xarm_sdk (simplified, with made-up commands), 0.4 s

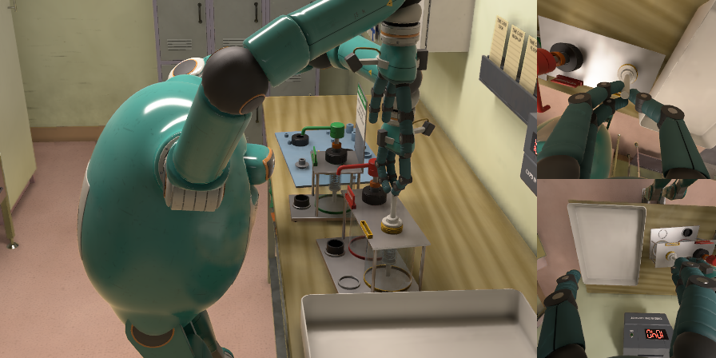R 342 -352 449, 0 0 -100, 0 100 0, 126, tips 0 -75 146, 12 74 147, -12 74 147. L 421 -150 243, 2 6 -100, 23 -97 -5, 0, tips 0 9 145, 12 -11 147, -12 -4 145. Base. Camera 1 -1374 868, 12 89 -43, 99 -13 0
right.set_servo_cartesian([341.9, -351.6, 449.5, -180.0, 0.0, -180.0])
right.set_gripper_position(850)
right.move_thumb(0.0, -74.9, 145.6)
right.move_index(11.5, 73.6, 146.7)
right.move_middle(-11.5, 73.6, 146.7)
left.set_servo_cartesian([420.7, -150.4, 243.2, -177.1, -2.0, 13.4])
left.set_gripper_position(0)
left.move_thumb(0.0, 9.3, 145.1)
left.move_index(11.5, -10.9, 147.1)
left.move_middle(-11.5, -4.3, 144.7)
base.move(0.0, 0.0, 0.0)

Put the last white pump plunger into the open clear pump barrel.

right.set_servo_cartesian([341.7, -351.6, 449.7, -180.0, 0.0, -180.0])
left.set_servo_cartesian([420.9, -150.7, 241.2, -177.1, -2.1, 13.4])
left.move_thumb(0.0, 4.2, 142.9)
left.move_index(11.5, -2.1, 143.3)
base.move(0.0, 0.2, 0.0)
